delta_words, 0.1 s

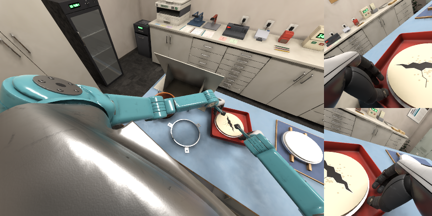R 453 586 208, 0 97 25, 95 -7 29, 19, tips 15 30 124, 21 64 125, 4 64 125. L 355 587 375, 21 97 -13, -72 7 -69, 19, tips 15 -30 124, 21 -64 126, 4 -64 125. Base. Camera 614, 0 82 57, 100 0 0

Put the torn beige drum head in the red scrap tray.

R right 5 up 26 near 3 tipaway 1 ccw 2 open 2t500499500i500501500m500500500 L left 6 up 26 away 7 tipnear 1 ccw 1 tipright 1 open 3t500501500i500500500m500498500 B500500500
